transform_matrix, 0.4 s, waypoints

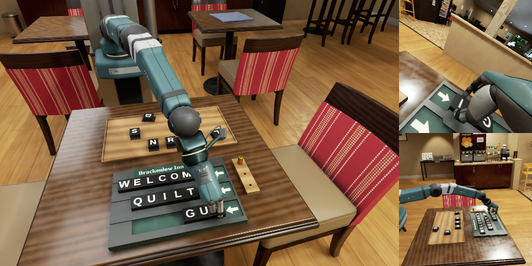R 852 163 794, 2 21 -98, 99 -10 0, 20, tips 16 22 125, 15 70 126, 7 44 65. Camera 1182 -1 1328, -74 25 -62, 32 95 1
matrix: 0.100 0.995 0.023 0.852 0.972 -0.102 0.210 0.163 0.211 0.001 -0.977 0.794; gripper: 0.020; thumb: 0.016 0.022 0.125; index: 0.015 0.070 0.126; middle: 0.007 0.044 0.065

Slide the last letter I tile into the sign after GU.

matrix: 0.100 0.995 0.021 0.850 0.974 -0.102 0.202 0.150 0.203 0.000 -0.979 0.793; gripper: 0.005; thumb: 0.015 0.028 0.124; index: 0.016 0.063 0.124
